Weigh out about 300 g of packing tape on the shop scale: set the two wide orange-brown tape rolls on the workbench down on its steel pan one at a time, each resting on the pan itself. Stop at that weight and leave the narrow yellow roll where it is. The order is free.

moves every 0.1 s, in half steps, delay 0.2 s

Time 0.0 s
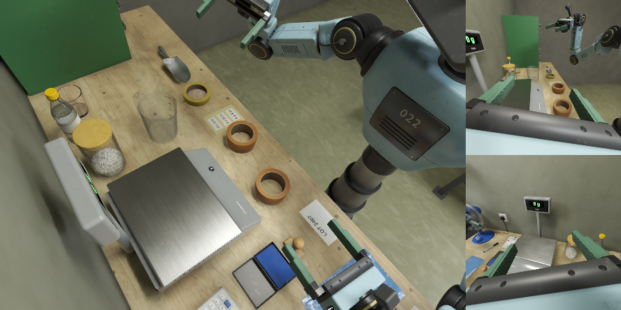C557 R504597392443529423418480554110e541651461 L550632293450507587585521548110e641665261

hold
R496508493501498499500
R490522482506498497497
R482542464511496494500
R477560448514492491491
R478574438515490490500
R483584434518488490491
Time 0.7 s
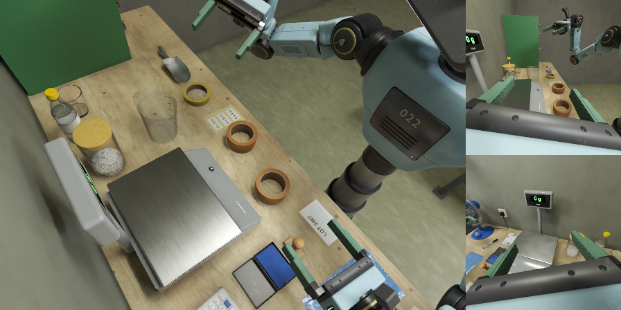C557 R501603387446535424416480550100e541651461 L550631293450507586585521548110e641665261

R490592435519488488500
R498594438519490488491
R510596440519490488500
R518598443519488488492
R527600448521488487500
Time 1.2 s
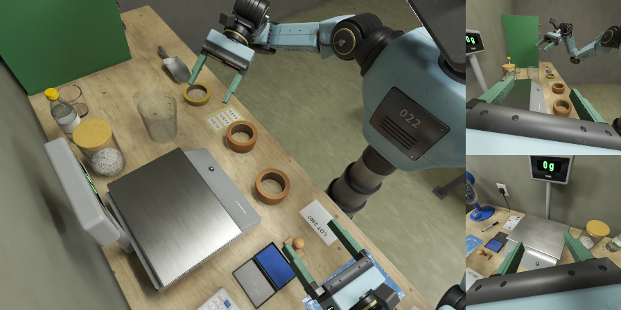C557 R498627370458553426409482539080e540649461 L550631293450507586585521548110e641665261

R537598455519488488491
R547598462519488488500
R554596469519488488491
R560594474519490488500
R567592481519490488500
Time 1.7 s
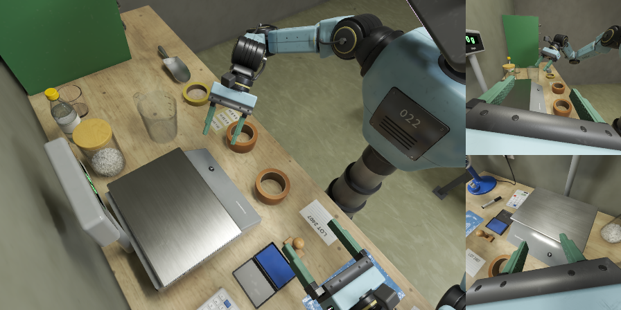C557 R507653357473570434404487526056e538650458 L550632293450507586585521548110e641665261

R573588489519488485500
R576584495519488485500
R575578502518490490500
R572570505517490491497
R558554508514492491500
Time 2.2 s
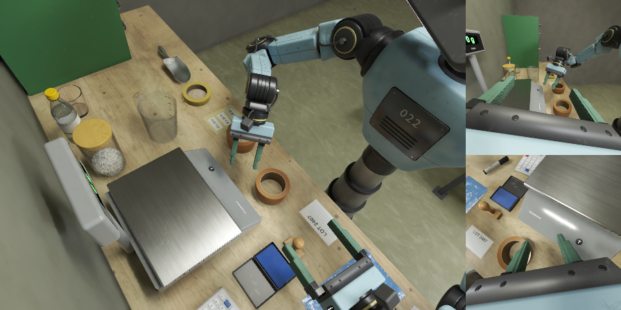C557 R526677354488583446401495514054e540658453 L550631293450507586585521548110e641665261

R540536507510494493500
R523520505
hold
R503500500
hold
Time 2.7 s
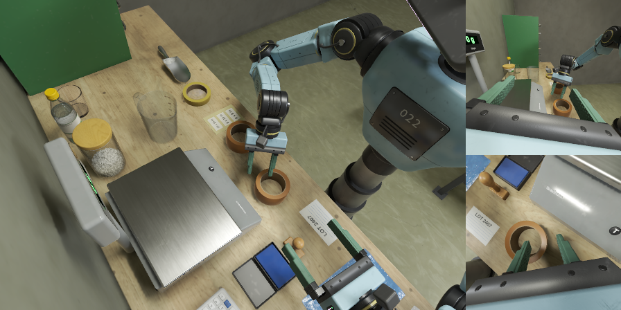C557 R537688355496588453400500509051e545662452 L550631293450507586585521548110e641665261

hold
R499508499
R497520494
R497536489
R497550486
R498552484
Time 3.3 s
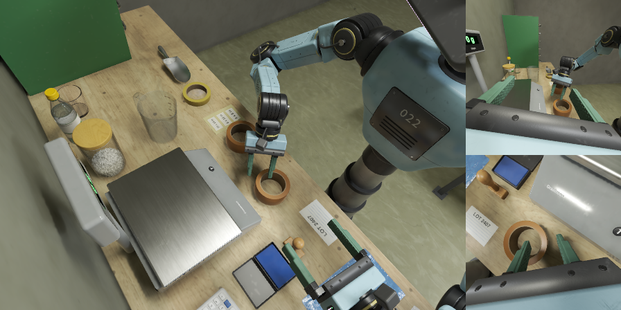C557 R537691354496588453400500509051e545663452 L550631293450507586585521548110e641665261

R500544486
R500534489
R498526493
R498516496
hold
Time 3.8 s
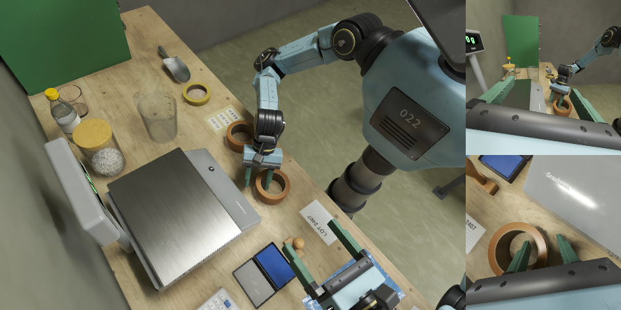C557 R537703351496588453400500509051e549667449 L550631293450507586585521548110e641665261

R501502499
R500500500501500499460
R500500500501500499460
R500500500500500500460
R500500500500500500465
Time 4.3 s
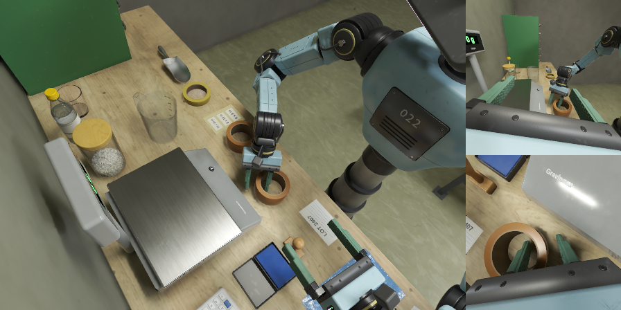C557 R537704350496588453400500509043e549668449 L550631293450507586585521548110e641665261

hold
hold
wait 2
R500482500
R497462500
R494436497500506500500
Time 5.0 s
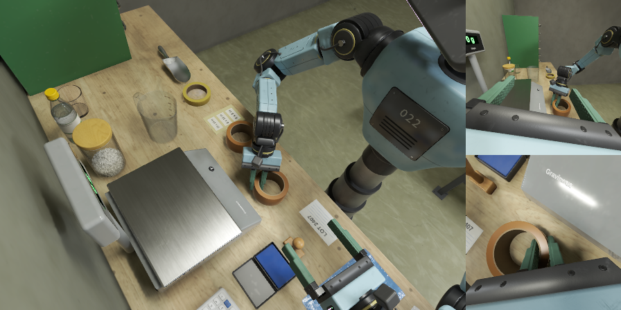C557 R537704350496588453400500509019e549668449 L550631293450507586585521548110e641665261

R490416493500512500500
R480404486500518500500
R466402481500522500500
R451408473500524500500
R441418463500524500500e444478425
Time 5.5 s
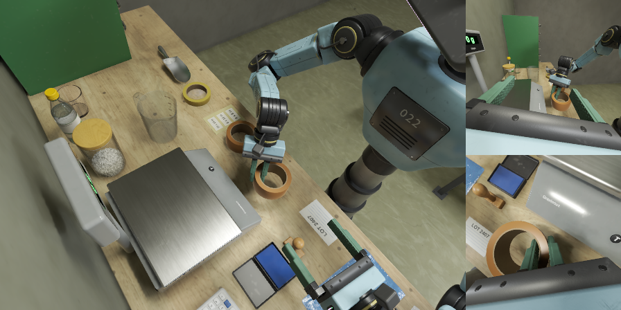C557 R534687349492588454401500517019e543666443 L550631293450507586585521548110e641665261

R428434457500524500500e439462434
R418448453500524500500e439448448
R414464449500522500500e453456448
R408478446499522501500
R406494445499524501500
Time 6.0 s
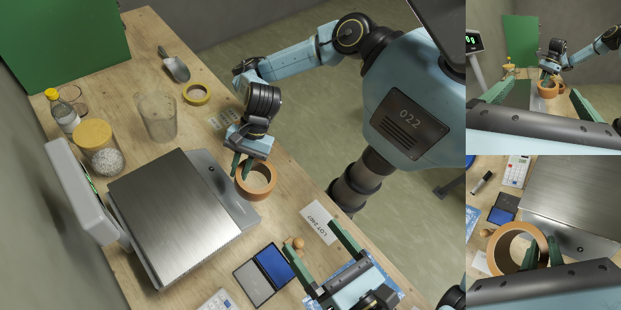C557 R517667339482589457407500538019e527658425 L550632293450507586585521548110e641666261

R409506445499524501500
R418518450499520501500
R431526460499518501500
R450526472499514501500
R470522482499508501500
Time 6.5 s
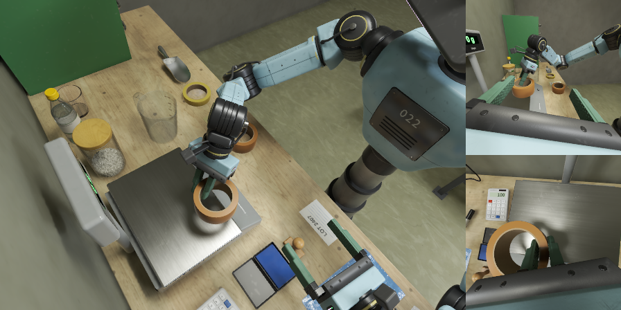C557 R493666325474589462417500556019e522653410 L550632293450507586585521548110e641665261

R486514492499504501500
hold
hold
hold
R504512498
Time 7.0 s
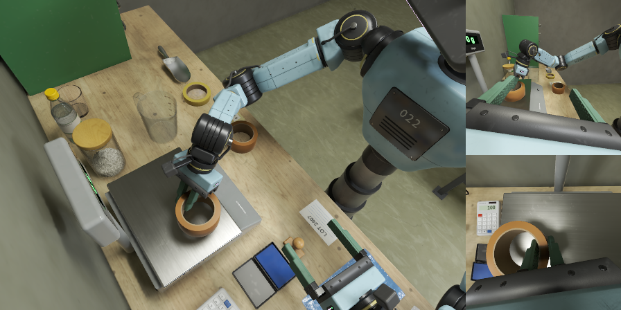C557 R485671321470588463422500563019e522653406 L550632293450507586585521548110e641665261

R507526498
R507530498
R504526498
R503520500
R503514500
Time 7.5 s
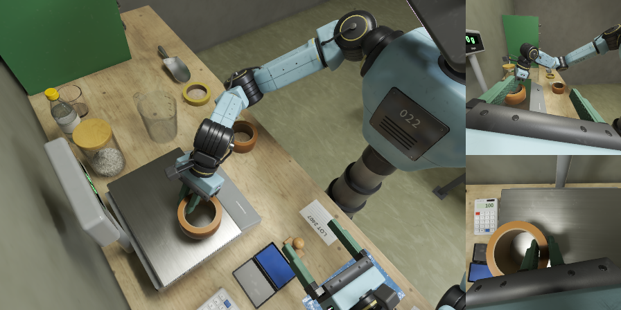C557 R486675321470588463422500562019e523654406 L550632293450507586585521548110e641665261

R500508500
R500504500
hold
hold
R500502500501500501533
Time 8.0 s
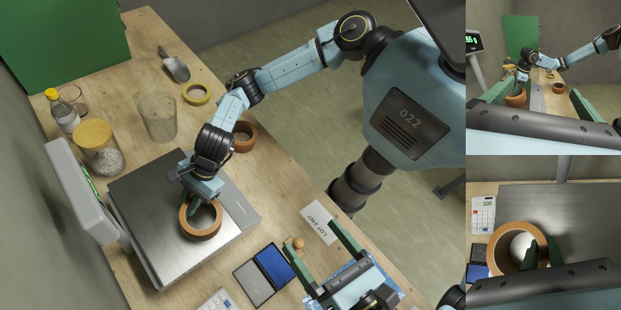C557 R487678321471588463422501562019e524656407 L550631293450506586585521548110e641665261

hold
hold
hold
R500500500
hold
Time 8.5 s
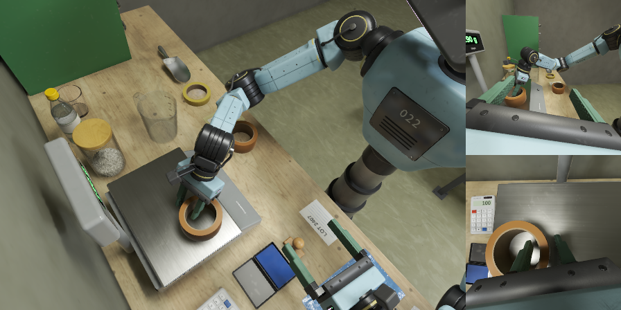C557 R487678321471588463422500562051e524656407 L550632293450506586585521548110e641665261

hold
hold
R502482504
R507462510
R512440519
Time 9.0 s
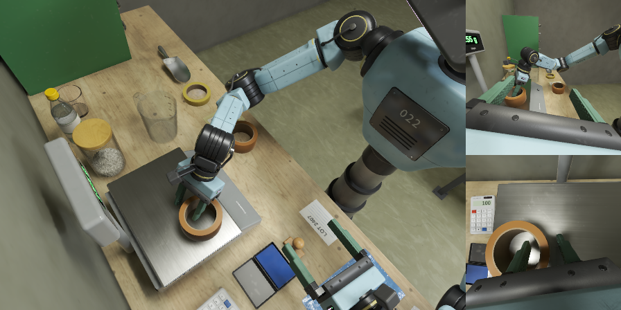C557 R487678321471588463422500562052e524656407 L550631293450507586585521548110e641665261

R518430533500498500500e489484512
R524436559
R529456583501496499500
R531476598501496499500
R533492602500496500500
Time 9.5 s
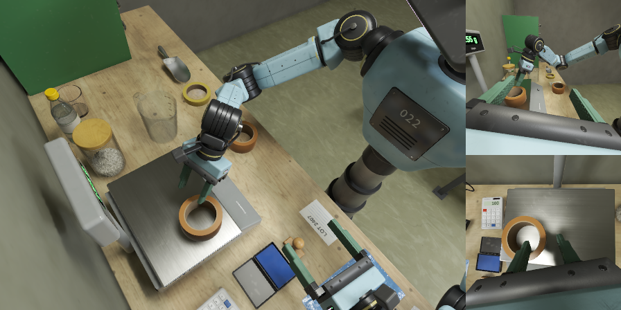C557 R491664328471588463421500562052e522652411 L550631293450506587585521548110e641665261

R533504602501496499500
R531512604500494497500
R531520604e546486623
R531524604501496499500e554476626
R529526591501496499500e554458617
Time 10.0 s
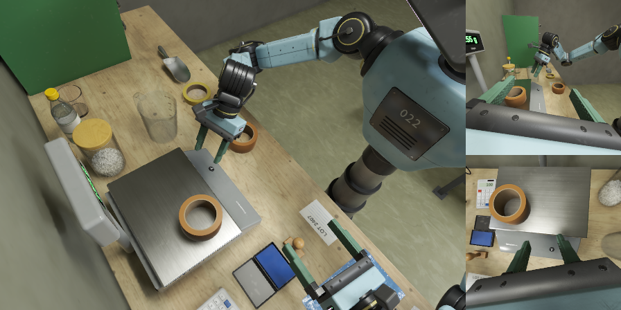C557 R499661352472588462419499559052e526651439 L550632293450506587585521547110e641665261

R525524576e552450605
R523526569500496500500e566484576
R525532573500494500500e591538550
R526540580e609560539
R526548586501498499500e620554536
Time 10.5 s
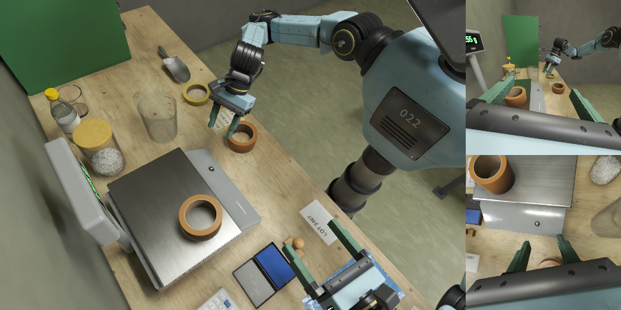C557 R507667378473588461417500555052e542643467 L550631293450506587585521547110e641665261

R526556586501496499500
R525562579
R522562564501498499500
R515550545
R509534528500498500500
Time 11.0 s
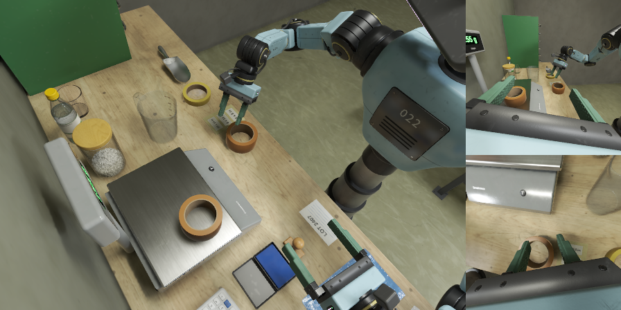C557 R514680399475588459415500552052e573655476 L550631293450506587585521547110e641665261

R503518514
R502508504
R500502500
hold
hold
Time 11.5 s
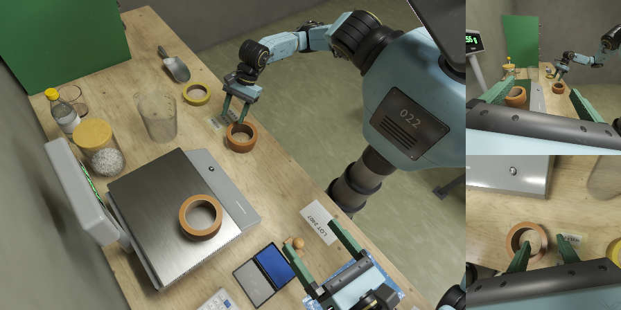C557 R516688406476588459414500551052e584656477 L550631293450507587585521548110e641665261

R499512499
R497526497
R496542493
R494552489
R493550487
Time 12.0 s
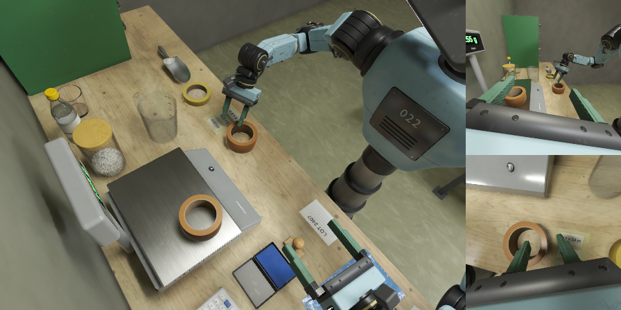C557 R516692406476588459414500551052e584657476 L550631293450507586585521548110e641665261

R494542489
R495532490
R496522493
R497512497
R500504500
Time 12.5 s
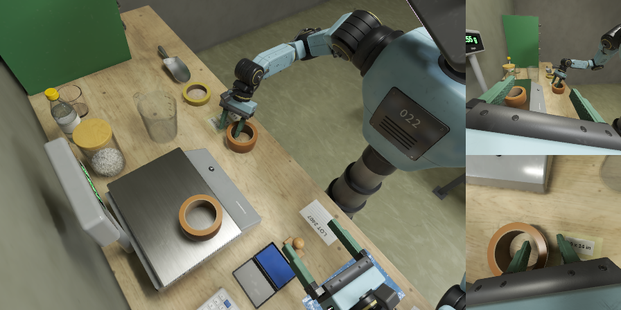C557 R514703403476588459414500551052e584661473 L550631293450507586585521548110e641665261

hold
R500500500501500501460
R500500500501500501460
R500500500500500500460
R500500500500500500465
hold
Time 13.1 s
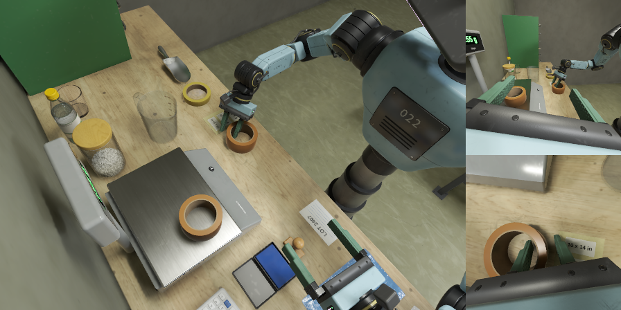C557 R514704403476588460414499551035e584661473 L550631293450507586585521548110e641665261

hold
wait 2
R500482500
R499460499
R494434495499504499500
R488416489499508499500
